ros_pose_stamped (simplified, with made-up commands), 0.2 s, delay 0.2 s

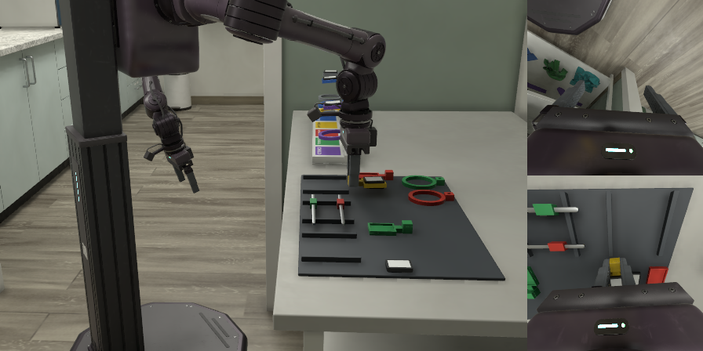R 327 -463 858, 0 0 -100, 46 89 0, 17. L 221 268 638, 30 0 -96, 0 100 0, 110. Base. Camera -431 -1476 1305, 44 83 -33, 88 -47 -1
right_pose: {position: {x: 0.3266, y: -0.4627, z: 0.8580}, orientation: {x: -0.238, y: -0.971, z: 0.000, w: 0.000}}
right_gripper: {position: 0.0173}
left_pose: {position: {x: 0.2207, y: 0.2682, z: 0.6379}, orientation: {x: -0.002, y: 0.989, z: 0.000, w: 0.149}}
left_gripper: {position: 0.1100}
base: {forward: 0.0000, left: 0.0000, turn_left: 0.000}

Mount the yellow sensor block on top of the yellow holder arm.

right_pose: {position: {x: 0.3188, y: -0.4231, z: 0.8764}, orientation: {x: -0.126, y: -0.992, z: 0.001, w: 0.001}}
right_gripper: {position: 0.0004}
left_pose: {position: {x: 0.2204, y: 0.2684, z: 0.6379}, orientation: {x: -0.002, y: 0.989, z: 0.000, w: 0.149}}
base: {forward: 0.0000, left: -0.0001, turn_left: 0.000}
